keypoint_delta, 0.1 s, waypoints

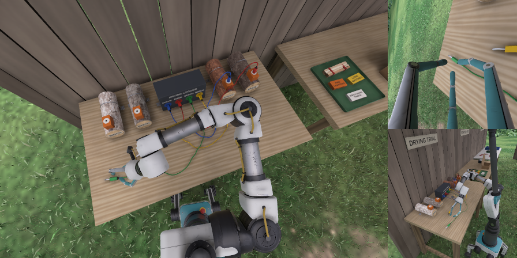R -340 749 68, -72 69 -5, 69 72 1, 32, tips 0 -22 199, 19 12 199, -19 12 200. Base. Camera 848, 0 93 36, 100 0 0

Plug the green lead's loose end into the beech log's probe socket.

R500529512500493471490490479t500500500i500500500m500501500 B500500500
